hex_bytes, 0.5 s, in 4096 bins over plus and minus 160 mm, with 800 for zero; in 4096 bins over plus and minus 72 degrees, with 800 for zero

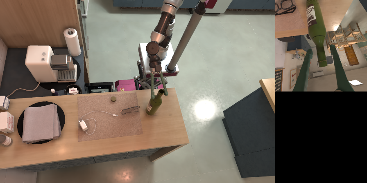R 260 926 467, 25 57 -78, 95 0 30, 66. Camera 2219, 13 88 45, 99 -14 0

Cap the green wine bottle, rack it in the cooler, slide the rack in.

89B7BE57C7AA81175150A
